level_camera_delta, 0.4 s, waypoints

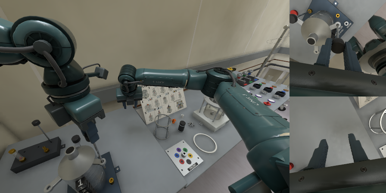R -74 350 433, -7 94 34, 98 1 18, 42. L -139 232 173, -1 100 -1, 81 0 -59, 24. Base. Camera 572, 0 56 83, 100 0 0

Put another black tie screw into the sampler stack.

L500590499500500500489 B500500500
